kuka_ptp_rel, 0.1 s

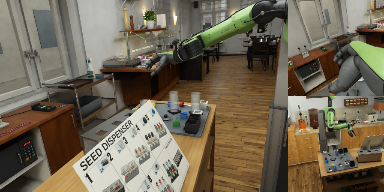R joints -9 68 120 -114 149, 392 -570 337, 51 -56 -65, -59 -78 22, 61, tips 15 9 124, 24 85 125, 7 85 125, -10 40 66. Torso joints 894. Base. Camera 1145 11 519, -73 -61 -30, -62 78 -8

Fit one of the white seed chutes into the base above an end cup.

PTP_REL {A1 -3.60, A2 0.45, A3 1.57, A4 0.02, A5 -1.14}
GRIP(64.1)
